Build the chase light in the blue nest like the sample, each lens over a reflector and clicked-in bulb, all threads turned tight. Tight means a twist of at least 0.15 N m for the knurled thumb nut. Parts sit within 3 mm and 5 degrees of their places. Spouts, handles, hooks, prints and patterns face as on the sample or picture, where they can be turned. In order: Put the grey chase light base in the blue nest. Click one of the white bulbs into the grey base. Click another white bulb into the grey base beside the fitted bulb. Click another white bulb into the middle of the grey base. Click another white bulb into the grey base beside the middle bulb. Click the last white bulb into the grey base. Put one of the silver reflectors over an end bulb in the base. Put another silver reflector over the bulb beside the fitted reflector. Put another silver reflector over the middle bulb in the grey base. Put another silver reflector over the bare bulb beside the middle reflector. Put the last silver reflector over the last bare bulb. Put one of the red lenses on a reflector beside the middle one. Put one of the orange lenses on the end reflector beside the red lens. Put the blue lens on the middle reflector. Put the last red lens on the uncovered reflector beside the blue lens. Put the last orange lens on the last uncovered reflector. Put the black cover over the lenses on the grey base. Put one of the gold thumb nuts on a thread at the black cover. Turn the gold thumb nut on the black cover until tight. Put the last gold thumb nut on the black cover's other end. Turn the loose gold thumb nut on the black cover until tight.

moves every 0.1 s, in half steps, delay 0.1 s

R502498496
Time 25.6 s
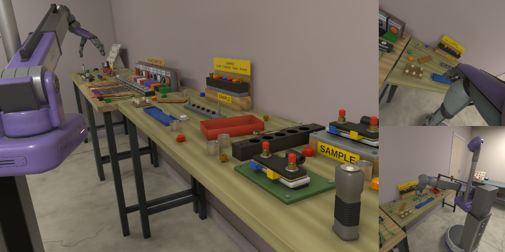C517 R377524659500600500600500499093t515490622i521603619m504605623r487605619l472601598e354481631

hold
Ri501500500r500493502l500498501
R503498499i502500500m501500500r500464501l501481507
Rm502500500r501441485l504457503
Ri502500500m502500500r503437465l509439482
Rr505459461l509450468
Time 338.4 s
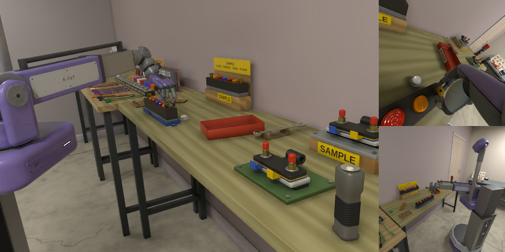C517 R473577580499600500592501462026t516528621i524569623m506568623r492528567l483531558e435528564

R499498498501382498500t500498501i500501500m500502500r500501506l499501510
R499498498502384501500l500500507
R499498498502384501500r500501503l500500505
R501498496502386501500r500501503l500500504
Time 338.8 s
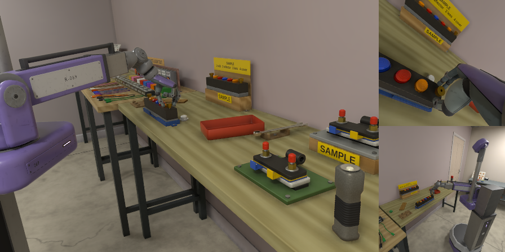C517 R473577580499600499590501543030t515525622i524570623m506570623r492530574l482531567e436528544

R501496496502382501500
R503496497504382501500r500501502
R502496499504384501500l500501502
R502498499504396501500t500504500i500496500m500497500
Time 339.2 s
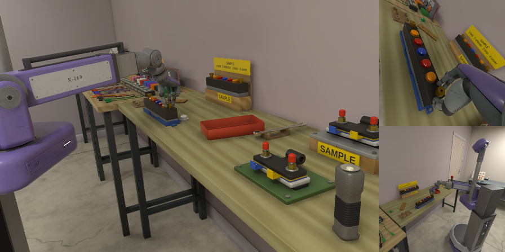C517 R473577579501600498529501596029t515525622i524570623m506570623r492531578l482532570e451528533

R502496499504416501500t500505500i500494500m500496500
R501496498501444502500t500505500i500494500m500496500
R500498500501472502500t500505500i500494499m500496500
Rt500504500m500496500
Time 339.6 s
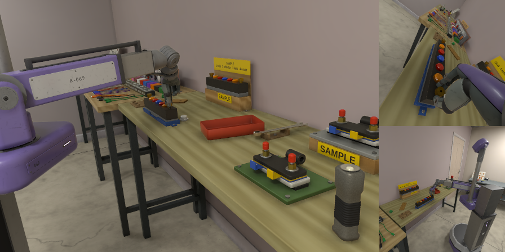C517 R473577579501600500486500599019t516531622i524564623m506566623r492531578l482532570e463528534

Rt499500500i500499500m500496500
Rt500504499i499499500m500499500
R499498498500526500500t501511496i499495499m500496498r500499497l501500498
R499498498500570500500t501514495i499493498m500495497r500499496l502499496
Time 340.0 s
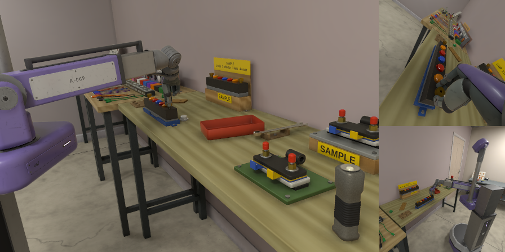C517 R473577579500600500492500600017t515531622i524563623m506564623r492531578l482532570e461528534

R499498498500602500500
R498498499500614500500t501513495i498493498m500494497r500499496l502499496
R498498499501616498500t502514495i498492498m500492497r500499496l501499496
R498498499501618498500t503515494i498491498m500491497r500499496l501499496
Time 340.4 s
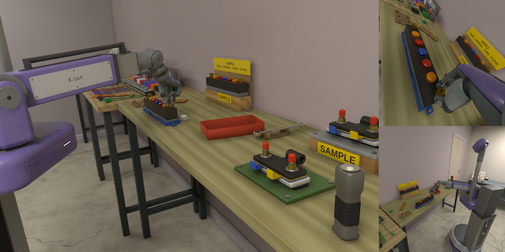C517 R473577579499600500564501577016t515533621i524563623m506565622r492530573l483531565e443528536

R500498500499616498500r500499496l501499496
R500496500499616498500r500499496l501500497
R500496500499618498500r500499496l501500497
R501498498499618498500r500499496
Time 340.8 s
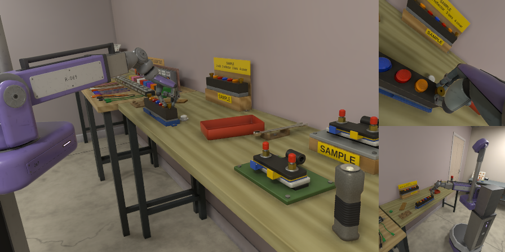C517 R473577580499600501600501506015t516533621i524563623m506564622r492529569l484530560e433528552

R501498498498618499500t501508498i499495499m500496499r500500499l500500499
R501496498498616499500t499500500i500501500m500501500r500501502l500500502
R500496500498606499500t499500500r500501502l500500502
R500498500498584501500t500500499i500501500m500501500
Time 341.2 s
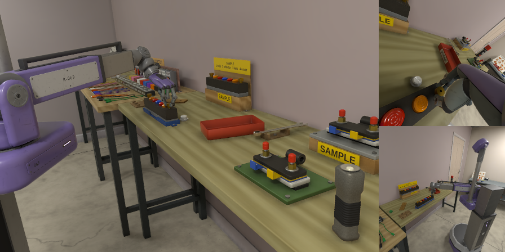C517 R473577580501600501573500431018t515531622i524564623m506565623r492529570l484530560e439528573

R501498498498532501500t500500499i500501500m500501500
R501498496499458502500t500499500i500501500m500501500
R499498496500404500500t500496500i500505500m500504500
R497498497500384500500i500504500
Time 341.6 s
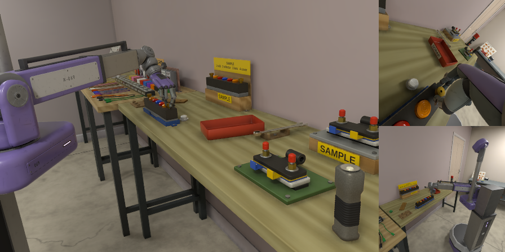C517 R473577580500600500583500444022t516530622i524565623m506567623r492529570l484530561e437528569

R497498497500384500500t499497500m500502500
R499498498501382498500t500498500r499500503l500500503
R501496498502382499500t500499500i500501500l500500504
R501496498502382499500r499502506l499501507
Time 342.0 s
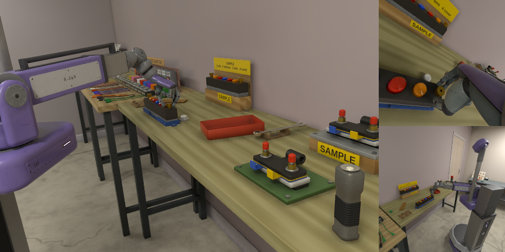C517 R473577580499600499597501523027t516527621i524568623m506569623r492529572l483530563e434528548

R501496496502382499500l499501505
R501498496502384501500t499499500r500501503
R501496496504384501500r500501502l500501502
R502496499504384501500l500501502
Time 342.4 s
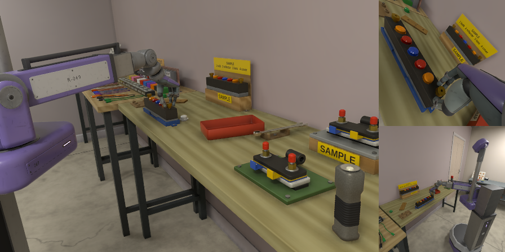C517 R473578579500600498549502587028t515526621i524569623m506569623r491531577l482531567e447528534

R502496499504394501500t500503500i499497500m500497500l500502503
R502496499504414501500t500504500i499495500m500495500
R501496498504442501500l500501502
R501496498502472501500t500503501i500495500m500495500
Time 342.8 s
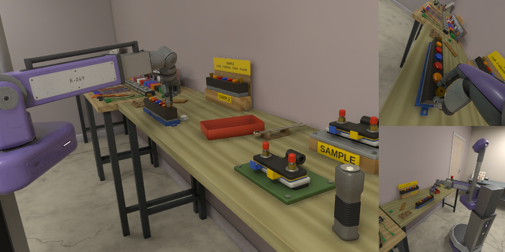C517 R473577579500600500490500599021t515529621i523565623m506565623r491532578l482532570e462528534

R501498498t500503501i500496500m500495500
Rt500503501m500501500
Rt500503499i500499500m500498499
R501498498500524500500t501509496i499495499m500494497r500499497l501500499
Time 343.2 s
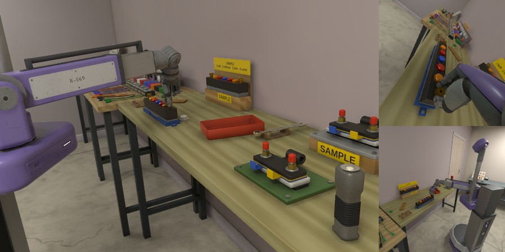C517 R473577579500600500486500599019t515531623i524563623m506565623r491532578l482532570e463528534

R499500498500568500500t501512495i499494499m500491497r500499496l501499496
R499500498500602500500i499493499l502499496
R498498499501614498500t501513496i499492498m499491497r500499496l502499496
R498498499501618498500t502514495i499491498m499490496r500499496l502499496
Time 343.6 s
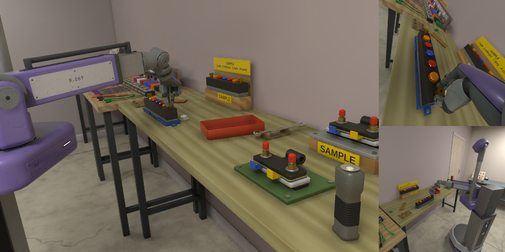C517 R473577579499600500546501589016t515532621i524562623m507564623r492531575l483531566e448528534

R498498499501618498500t502516495m499489496r500499496l501499496
R499498498499616498500t502517494i498491498r500499496l501499496
R499498498499616498500r500499496l500500497
R500498500499616498500r500499496l500500497
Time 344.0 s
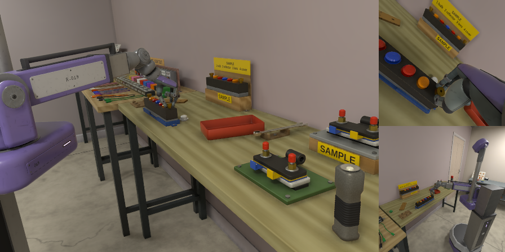C517 R473577580499600501597501526015t515532622i524562623m506563623r492529571l484530561e435528547

R501498498498616499500
R501498498498616499500t501509497i499496499m500495498r500500499l501500500
R499498498498616499500t500501500i501500500m500501500r500501502l500500502
R500498500498604499500t499500500i500501500l500500502
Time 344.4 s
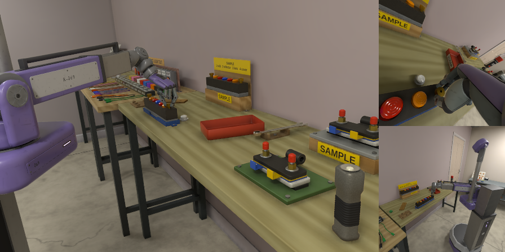C517 R473577580500600501584500445017t515531622i524562623m506564623r492529569l484530560e436528568

R500498500498584501500t500500499i500501500m500501500
R501498498498532501500t500500499i499501500m500501499
R499498498499458502500t501499499i500501500
R499498498499404502500t501495500i500506500m500505500
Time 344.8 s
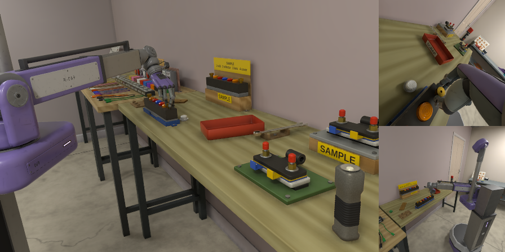C517 R473577580500600500570500428020t515530621i524564623m506566622r492530571l483530561e440528574

R499498498500384500500t500494500i500508499r500500503l500501504
R499498498501382498500i500506500m500503501r500501503l499501505
R499498498502382499500t500499501i500502500m500501500
R499498496502384501500r499501503
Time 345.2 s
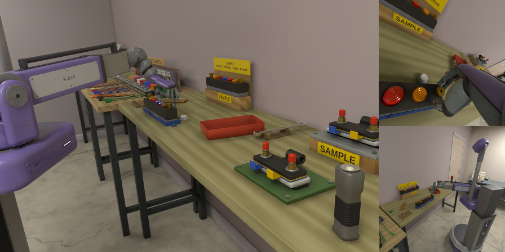C517 R473578580499600499600501502031t515524622i524571623m506570623r492531574l483531565e433528553

R499496496502382499500r499501503l500501502
R501496498502384499500l500501502
R501496498504384499500r500500502l500501505
R503496497504382501500
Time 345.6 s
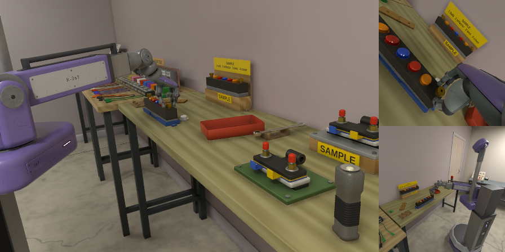C517 R473578579500600498566501575029t515525622i524570623m506570623r491531577l482532568e442528537

R503496497504382501500l500501502
R504496499504394499500t500505500i500497500m500497500l500501502
R502496499504416499500t500506500i500495500m500495500
R501496498502442501500l500500501
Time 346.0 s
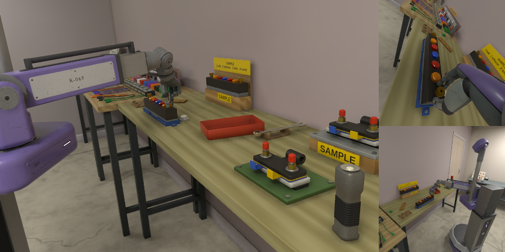C517 R473578579501600500498500600024t515529622i524567623m506568623r491531578l482532570e459528534

Rt500505500i500495500m500495500
R501496498502492501500t500501500i500495500m500495500
Rt500507497i500498499m500498499r500500498l501500500
Rt501514494i499495498m500495497r500499496l501499497
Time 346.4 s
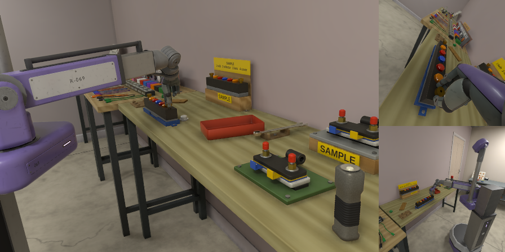C517 R473577579500600500486500599019t516530623i524564623m506564623r491531578l482532570e463528534

R501498498500524500500t501520492i498493498m500493496l502499496
R500498500498568499500t501518494i498492498m500492497r500499496
R498498499498602499500t501517494i499492498m499491497r500499496l502500496
R498498499500614500500r500499496l501499496
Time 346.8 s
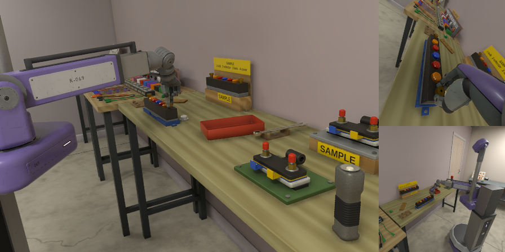C517 R473578579499600499528501596016t515533622i523563623m506564622r491530574l483531565e452528533

R498498499501616498500r500499496
R500498500501614498500r500499496l501499496
R500496500501614498500r500499496
R501496498499614498500
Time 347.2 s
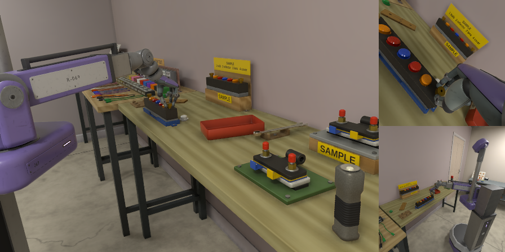C517 R473578580499600500589501545016t515533622i524563623m506564623r492529570l484530560e437528542

R501498498499616498500t502517494r500499496l500500498
R501498498499618498500
R501496498498618499500t501509497i499496499m500495498r500500498
R501496498498616499500t499500500i500499500m500501500r500501502l500500501
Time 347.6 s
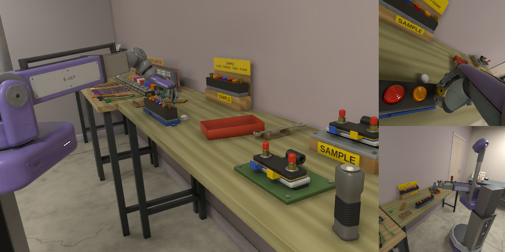C517 R473578580500600501593500464016t516533622i524563623m506564623r492528567l483530558e434528563

R501498498498604499500i500501500
R501498498498584499500t499500500m500501500
R501498498499532502500t500500499i500501500m500501500
R501498498499458502500t501499499i500502500m500501500
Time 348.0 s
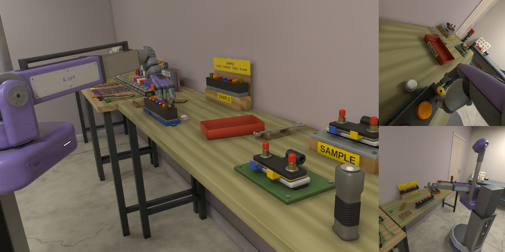C517 R473577580501600500561500420020t514531622i524564623m506566623r492529570l483530559e442528577

R499498496499404502500t501496499i500504500m500504500
R497498495500384500500t501496500
R499498498501382498500i500501500m500502500
R499498498502382499500t500498500i500501500r500501503l500501506
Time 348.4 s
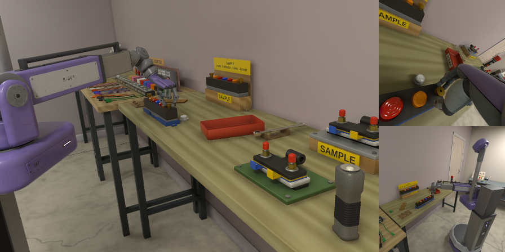C517 R473578580499600499598500481027t515527622i524568623m506569623r492529570l483530559e434528559

R499498498502380501500t500499500r500502504l500501505
R499496496502382501500r499502505l499502506
R501496498502384499500i499501500m501500500l499501506
R501496498504384499500r500501503l499501505
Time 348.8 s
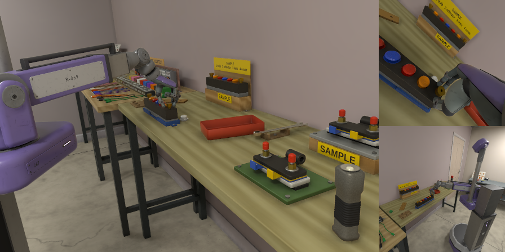C517 R473578579499600498580502560028t515526622i524569623m506569623r491531575l482531566e439528540

R503496497504382499500r500500502l500500504
R503496497504382501500r500500502l500501502
R502496499504394501500t500503500i500498500m500497500l500501502
R502496499504414501500t500504500i500495500m500495500
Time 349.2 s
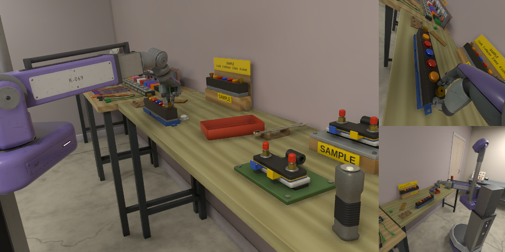C517 R473578579500600499512501599028t515526622i523569623m507569623r491531578l482532569e456528533

R501496498504442501500
R501496498502472501500t500503500m500495500
Rt500503500i500496500m500496500
Rm499500500
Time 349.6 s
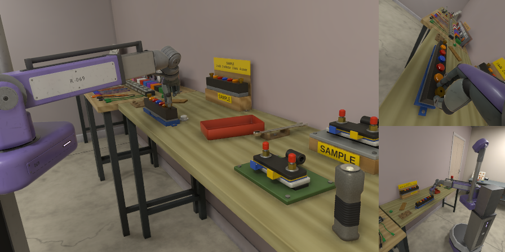C517 R473577579500600500486500599020t515530622i523564623m507564623r491531578l482532570e463528534

Rt500503499i500499500m500497499r500500499
Rt501510497i499496499m499494497r500499496l501500498
Rt501511496m500492497l502499496
R501498498i499495498r500499496
Rt501512496i500494498m500492497r500499496l502499496
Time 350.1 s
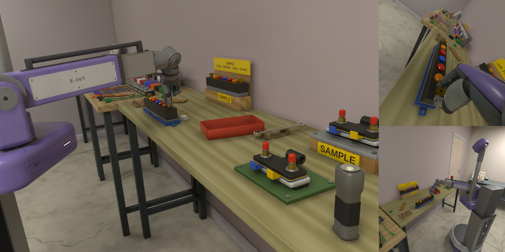C517 R473577579500600500486500599017t516531621i523564623m506563623r491531576l483532567e463528534

Rr500499496l501499496
Ri499494499r500499496
Rr500499496l501499496
R501498498500508500500r500499496l501500496
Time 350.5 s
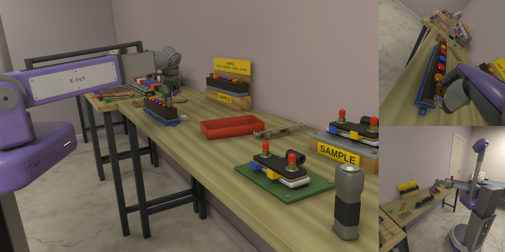C517 R473577579500600500486500599017t516531621i523563623m506563623r492529571l483530562e463528534

R501498498500546500500
R499498498500588500500t500511497r500499496
R499498498501610498500r500500496l500501498
R499498498501616498500t500513496i499493499m499491497r500500496
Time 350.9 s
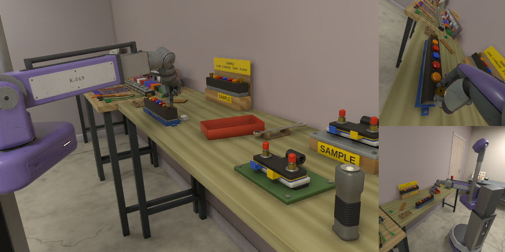C517 R473578579499600499527501596017t516532621i523563623m506563623r492529568l484530559e450528533

R499498498501616498500t501515495i499492498m499490497r500500496
R499498498501618498500t501516494i499490498m499489496r500500496
R500498500499616498500
R501498498499616498500
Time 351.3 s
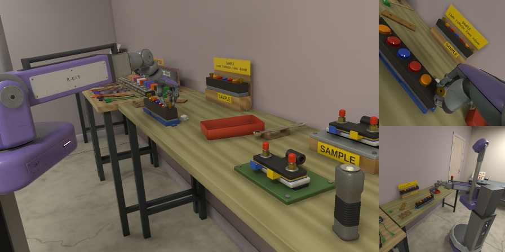C517 R473577579499600501589501545016t516532621i524563623m506563623r492529565l483531557e435528544

R501498498498616499500
R501498498498616499500t500513496i499494499m500492497
R501498498498616499500t500505499i500498500m500498499r500500499l500500501
R501498498498612499500t500501500i500501500m500501500r500500501l500500501
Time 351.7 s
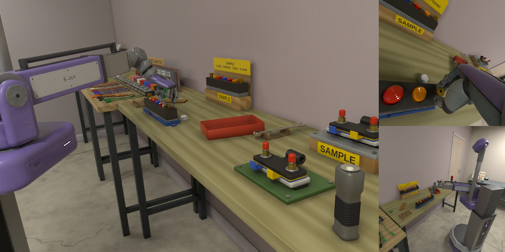C517 R473577580500600501594500465016t515531622i524562623m506562623r492529565l483531556e435528566

R501498498498596499500t500500499m500501500r500500501l501500500
R501498498498564499500t500500499i500502500m500501500r500500499l501500500
R501500498499494502500t501500499m500501500r500500499
R499500498499426502500t501498500i500504500m500503500
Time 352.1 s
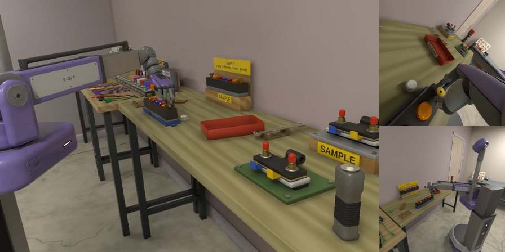C517 R473577580501600500559499420020t515529622i524564623m506565623r492529565l483531556e441528576

R497498495500390500500t501495500i500506500m500506499r500500503l500499503
R499498498500384500500t499495501i500505500r499501505l499500509
R499498498502382501500t499497501m500503500r500501505l499500507
R499498498502382501500t499500500r500501503l500500507
